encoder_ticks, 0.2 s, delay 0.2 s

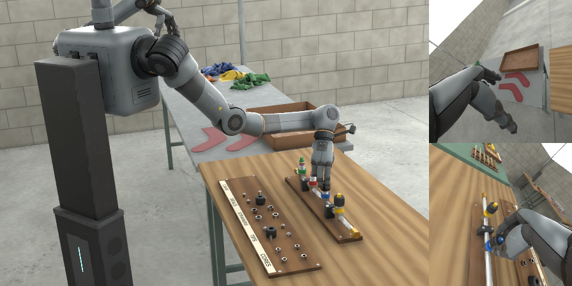R joints 30 15 32 50 -28 -110 134, 432 -541 105, -1 0 -100, -96 -29 1, 24, tips 16 26 124, 25 66 125, 6 66 125, -14 42 56. L joints 48 66 -19 123 63 -98 51, 561 230 530, 0 0 -100, -100 0 0, 96, tips 17 13 122, 29 -106 123, 6 -107 125, -18 -107 121. Torso joints 875. Base. Camera -1036 -1279 841, 73 59 -34, 61 -79 -7
2392,2221,2410,2613,1733,794,3570,24,16,26,124,25,66,125,6,66,125,-14,42,56,2595,2804,1827,3451,2767,938,2632,96,17,13,122,29,-106,123,6,-107,125,-18,-107,121,875,0,0,2048

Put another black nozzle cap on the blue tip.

2393,2221,2409,2609,1734,795,3571,31,16,20,124,26,73,125,6,71,125,-13,42,57,2597,2804,1826,3451,2767,938,2632,96,17,13,122,29,-106,123,6,-107,125,-18,-107,121,875,0,0,2048
